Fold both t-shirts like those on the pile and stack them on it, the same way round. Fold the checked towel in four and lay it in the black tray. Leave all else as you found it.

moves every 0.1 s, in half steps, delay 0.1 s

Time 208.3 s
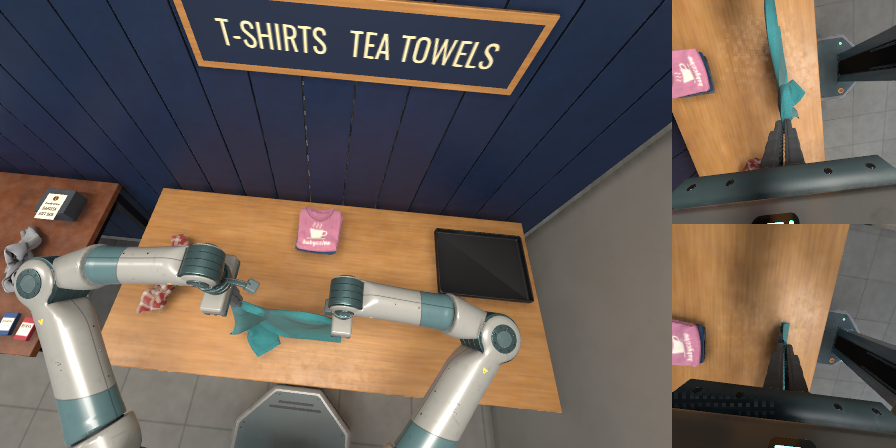C562 R512731293500600499491499400004e592681275 L443711302500600499490499400004e360663298

R506568568 L506568572e509546517
R506570568 L507570574
R508570568 L507570576
R508570568 L507570576
R508568568 L507570574
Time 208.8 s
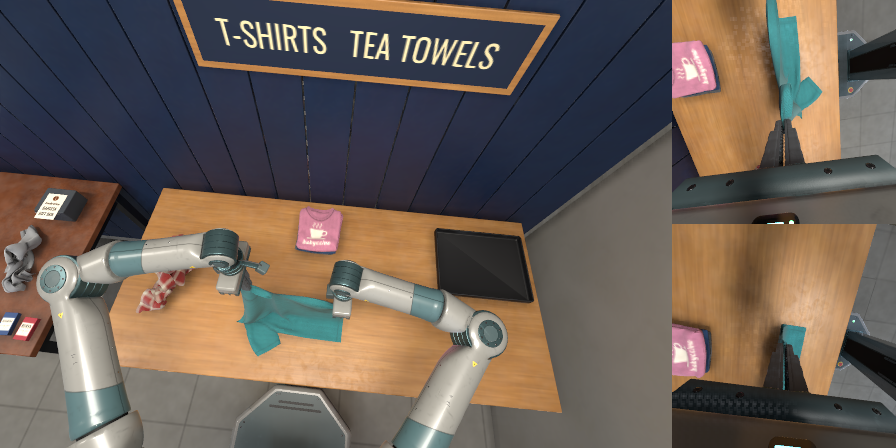C562 R513747309500600499491499400004e590692278 L444726319500600499490499400004e363674302

R506568566e487532511 L506570572
R506564564e485534511 L506568570
R506562560e481532513 L506566570
R506558558e483534511 L506562570
R505558556 L506562568
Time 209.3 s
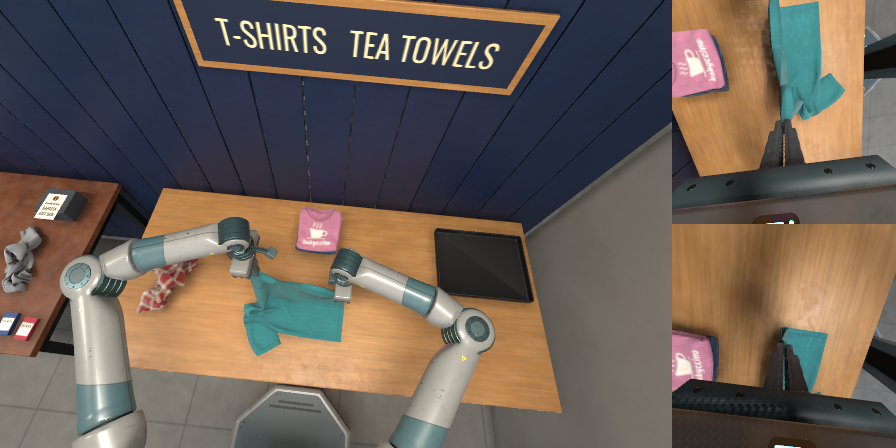C562 R514760322500600499491499400004e587699280 L446741334500600499490499400004e367683305

R505556556 L506562568
R505556554 L506562568
R505554554 L506560568
R505552552 L506558564
R505548550 L506556562
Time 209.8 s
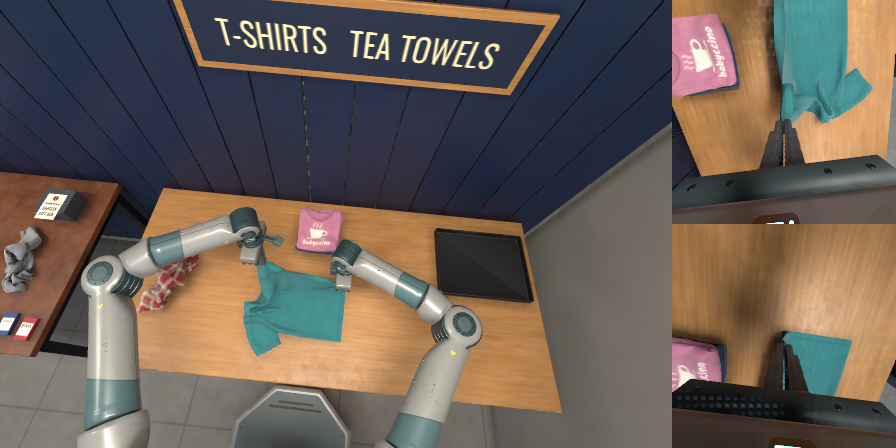C562 R515771333500600499491499400004e584704282 L447752346500600499490499400004e371689307

R505544544 L504554560
R504540540 L505550556
R504534536 L503546552
R502530530 L505542546
R502526526 L505538542
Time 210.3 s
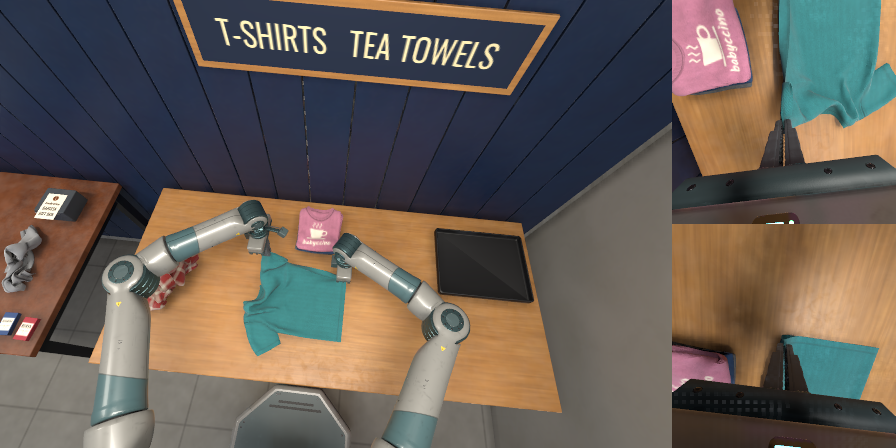C562 R516781343500600499491499400004e578709285 L448765360500600499490499400004e380696310

R501522522502500500500 L502536538
R503518520 L502534534
R501514516 L502530532
R501512514 L504524526
L503516518
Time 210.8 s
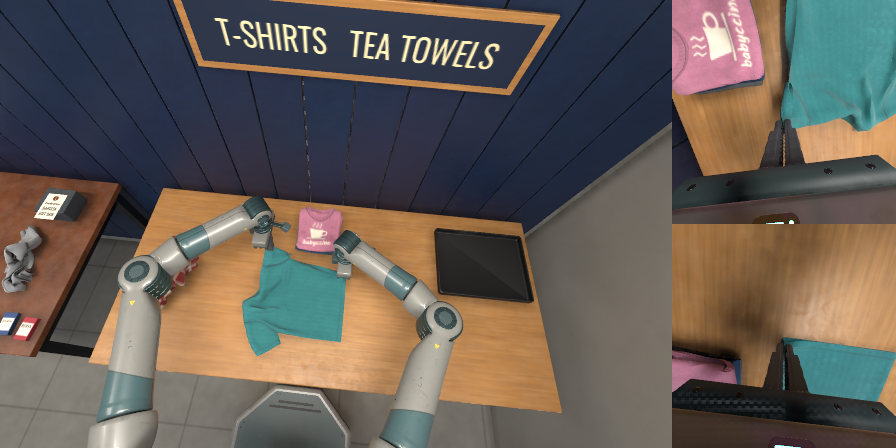C562 R517785348500600500491500400004e576711286 L449772368500600499490499400004e386700311

L500508508
hold
hold
hold
hold
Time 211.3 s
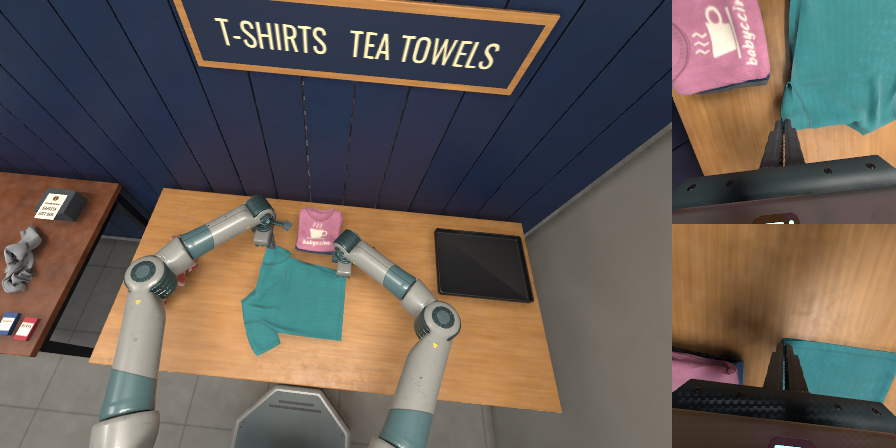C562 R517786348500600500491500400004e575711286 L449774369500600499490499400004e387700311

hold
R500488496 L500484494
R500478494 L497470488
R500470492 L497458484
R499466490 L497454480
R497466490 L497454478
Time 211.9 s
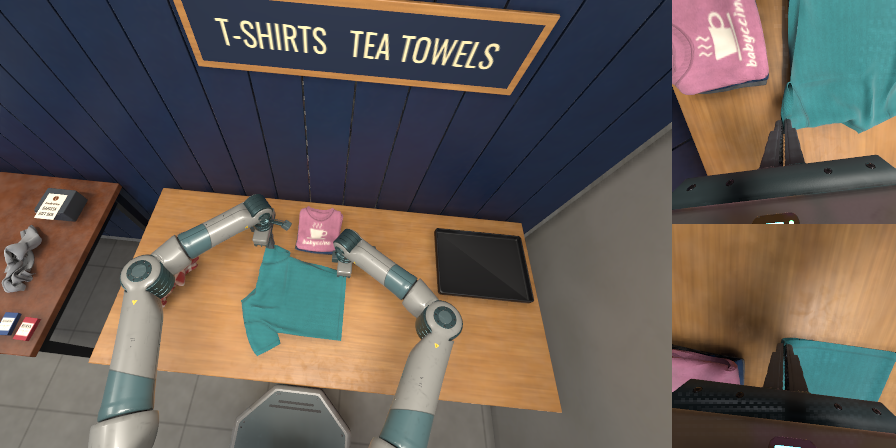C562 R517783348500600500491500400004e576709286 L449769368500600500490500400004e385698311

R497466490 L499454478
R499468488 L499456478
R499468486 L499456478
R499468484 L497456476
R499466484 L497456476
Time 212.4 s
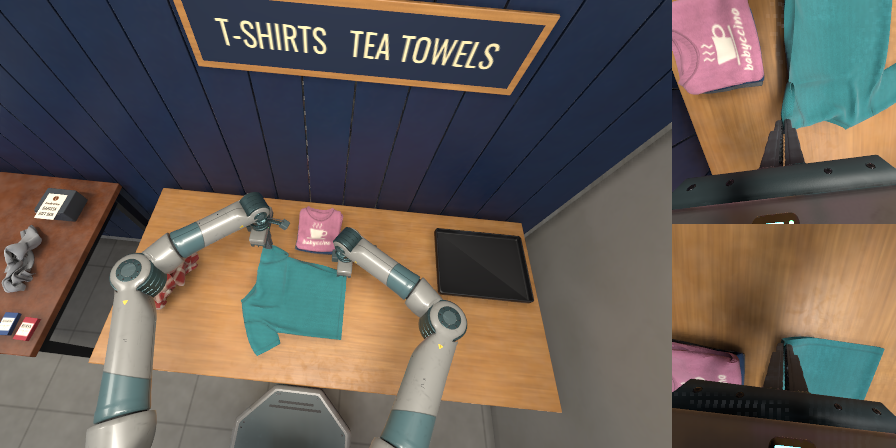C562 R516777346500600500491500400004e578706286 L448760364500600500490500400004e382693310

R499466484 L496458474
R499468484 L497460476
R497478488 L499470482
hold
L500494494
